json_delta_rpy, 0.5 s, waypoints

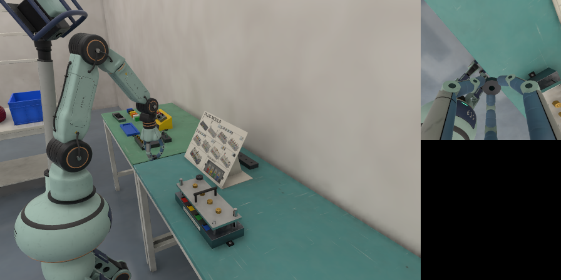R 320 134 166, 1 0 -100, 38 -92 0, 27, tips 0 -20 146, 19 10 146, -19 11 146. Base. Camera -20 -1075 765, 44 81 -39, 88 -48 -2

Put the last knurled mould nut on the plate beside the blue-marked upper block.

{"arm": {"position": {"x": 18.7, "y": -132.0, "z": 0.8}, "rotation": {"roll": -0.4, "pitch": 0.4, "yaw": 49.4}, "grip": 0.09, "thumb": {"thumb_x": 0.0, "thumb_y": 10.8, "thumb_z": -4.9}, "index": {"index_x": -14.8, "index_y": -7.9, "index_z": -6.9}, "middle": {"middle_x": 14.9, "middle_y": -8.8, "middle_z": -7.8}}}
